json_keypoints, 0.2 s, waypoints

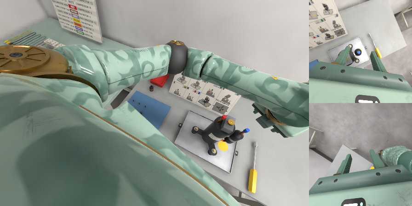R 327 -515 320, -19 -31 -93, -87 50 1, 55. L 451 -111 371, 47 -18 -86, -36 -93 -1, 62. Base. Head 44 59. Camera 75 46 749, 37 36 -86, 69 -72 0
{"right": {"points": [350.0, -478.0, 431.8, 359.3, -533.8, 319.5, 294.3, -496.5, 320.6]}, "left": {"points": [394.7, -89.3, 474.5, 436.3, -148.9, 370.6, 466.1, -72.6, 371.1]}, "base": [0.0, 0.0, 0.000], "head": [0.768, 1.030]}

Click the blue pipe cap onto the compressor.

{"right": {"points": [350.9, -476.9, 431.8, 359.8, -533.3, 319.8, 295.1, -495.3, 320.6]}, "left": {"points": [407.3, -76.4, 466.7, 436.7, -117.8, 354.9, 459.0, -70.9, 355.4]}, "base": [-0.2, 0.6, 0.000], "head": [0.766, 1.029]}
